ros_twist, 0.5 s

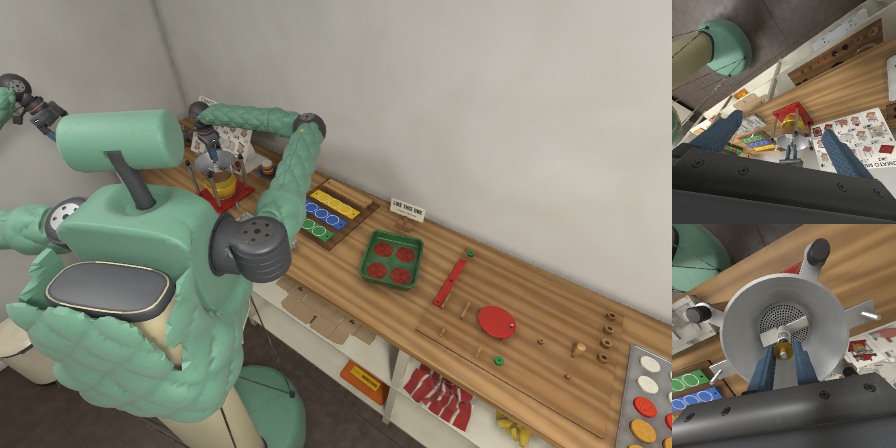R 757 250 219, 0 0 -100, 61 79 0, 25. L 519 640 423, 12 -41 -90, 96 29 0, 110. Base. Camera -454 -516 1098, 70 13 -70, 17 -99 -1

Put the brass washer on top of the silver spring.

right_twist: {linear: {x: 0.000, y: 0.001, z: -0.024}, angular: {x: 0.00, y: 0.00, z: 0.00}}
right_gripper: {position: 0.000}
left_twist: {linear: {x: 0.000, y: 0.000, z: 0.000}, angular: {x: 0.00, y: 0.00, z: 0.00}}
left_gripper: {position: 0.110}
cmd_vel: {linear: {x: 0.000, y: 0.000}, angular: {z: 0.000}}
